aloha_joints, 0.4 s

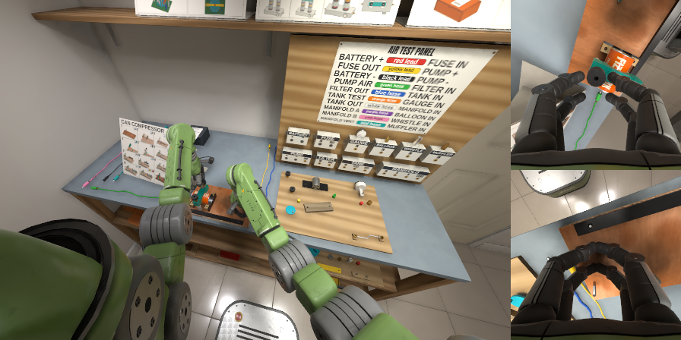R joints -42 30 14 59 133 130 101, 477 159 32, 0 1 -100, 28 96 0, 0, tips 19 -4 145, 18 5 145, -18 5 145, -18 -4 145. L joints 22 2 85 17 46 -129 46, 528 375 126, 1 0 -100, -94 -35 -1, 33, tips 18 25 147, 18 -24 147, -18 -24 146, -18 24 147. Torso joints 759. Base. Camera 107 18 745, 65 15 -74, 23 -97 0
[0.377, 0.028, 1.480, 0.294, 0.809, -2.254, 0.795, 0.26, 0.018, 0.025, 0.147, 0.018, -0.024, 0.147, -0.018, -0.024, 0.146, -0.018, 0.024, 0.147, -0.730, 0.530, 0.250, 1.031, 2.321, 2.276, 1.757, 0.00, 0.019, -0.004, 0.145, 0.018, 0.005, 0.145, -0.018, 0.005, 0.145, -0.018, -0.004, 0.145, 0.759, 0.000, 0.000, 0.000]

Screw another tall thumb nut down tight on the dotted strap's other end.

[0.362, -0.045, 1.512, 0.356, 0.839, -2.294, 1.777, 0.26, 0.018, 0.024, 0.147, 0.018, -0.024, 0.147, -0.018, -0.023, 0.146, -0.018, 0.023, 0.147, -0.731, 0.527, 0.238, 1.017, 2.342, 2.234, 1.786, 0.00, 0.019, 0.022, 0.129, 0.018, -0.030, 0.119, -0.018, -0.029, 0.120, -0.018, 0.030, 0.119, 0.758, 0.000, 0.000, 0.000]
